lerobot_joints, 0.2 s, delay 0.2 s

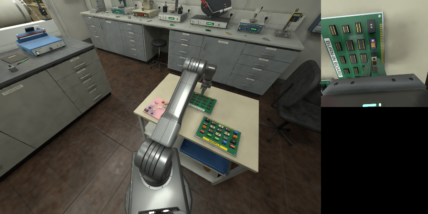R joints 33 74 34 0 72 -85, 640 -448 60, 0 0 -100, 79 -61 0, 14. Torso joints 408. Base. Camera -89 -9 737, 66 -6 -75, -9 -100 0
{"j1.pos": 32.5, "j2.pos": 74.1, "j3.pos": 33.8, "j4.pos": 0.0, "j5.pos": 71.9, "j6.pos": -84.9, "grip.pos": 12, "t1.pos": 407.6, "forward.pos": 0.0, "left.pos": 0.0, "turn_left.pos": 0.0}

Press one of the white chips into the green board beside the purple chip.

{"j1.pos": 32.5, "j2.pos": 75.2, "j3.pos": 33.8, "j4.pos": 0.1, "j5.pos": 70.7, "j6.pos": -84.9, "grip.pos": 0, "t1.pos": 407.6, "forward.pos": -0.1, "left.pos": -0.1, "turn_left.pos": 0.0}
